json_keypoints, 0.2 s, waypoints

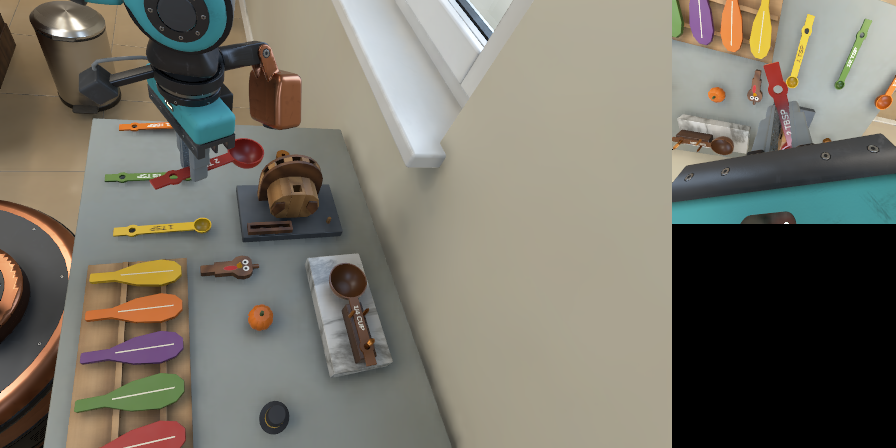R 535 -7 932, 0 1 -100, -55 83 0, 15. Camera 577 -365 1322, 29 55 -78, 96 -12 27
{"arm": {"points": [534.9, -7.7, 1052.1, 544.6, -21.5, 932.1, 525.4, 7.5, 932.2]}}

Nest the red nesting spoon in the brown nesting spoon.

{"arm": {"points": [617.3, -68.1, 1052.1, 625.9, -74.1, 932.2, 609.7, -62.3, 932.1]}}
